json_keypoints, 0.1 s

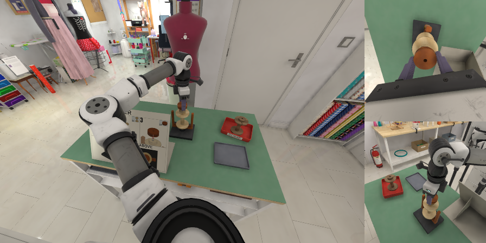R 782 119 218, 0 0 -100, -93 -38 0, 52. Camera 251 16 611, 71 14 -69, 19 -98 0
{"arm": {"points": [782.3, 118.6, 338.0, 815.1, 132.2, 217.8, 748.6, 105.0, 218.1]}}

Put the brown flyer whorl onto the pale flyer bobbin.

{"arm": {"points": [782.6, 118.5, 335.9, 810.9, 130.1, 215.8, 753.6, 106.6, 216.0]}}
